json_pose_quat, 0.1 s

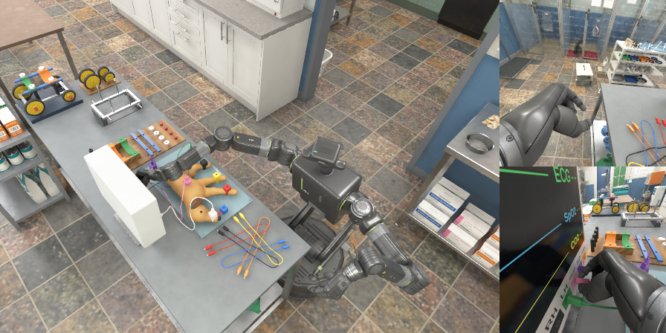R 727 -563 139, 69 -7 -72, -1 -100 9, 0, tips 8 38 122, 16 58 125, 7 45 62, -10 43 56, -22 42 51. L 499 301 253, 23 -62 -75, -94 -34 -1, 9, tips 15 -30 124, 15 -64 125, 6 -43 74, -10 -40 66, -22 -39 60. Base. Camera 1024 460 1446, -46 -45 -76, -74 67 5
{"right": {"position": [0.727, -0.563, 0.139], "rotation": [0.043, 0.928, 0.011, 0.370], "gripper": 0.000, "thumb": [0.008, 0.038, 0.122], "index": [0.016, 0.058, 0.125], "middle": [0.007, 0.045, 0.062], "ring": [-0.010, 0.043, 0.056], "little": [-0.022, 0.042, 0.051]}, "left": {"position": [0.499, 0.301, 0.253], "rotation": [0.201, 0.764, -0.538, 0.294], "gripper": 0.009, "thumb": [0.015, -0.030, 0.124], "index": [0.015, -0.064, 0.125], "middle": [0.006, -0.043, 0.074], "ring": [-0.010, -0.040, 0.066], "little": [-0.022, -0.039, 0.060]}, "base": [0.000, 0.000, 0.000]}

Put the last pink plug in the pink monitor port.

{"right": {"position": [0.735, -0.556, 0.137], "rotation": [0.038, 0.928, 0.019, 0.371], "thumb": [0.018, 0.060, 0.113], "index": [0.021, 0.032, 0.113], "middle": [0.006, 0.044, 0.063], "little": [-0.021, 0.042, 0.051]}, "left": {"position": [0.500, 0.301, 0.252], "rotation": [0.202, 0.764, -0.538, 0.293], "gripper": 0.010, "thumb": [0.015, -0.029, 0.125], "index": [0.015, -0.065, 0.125], "middle": [0.006, -0.043, 0.075], "little": [-0.021, -0.039, 0.060]}}
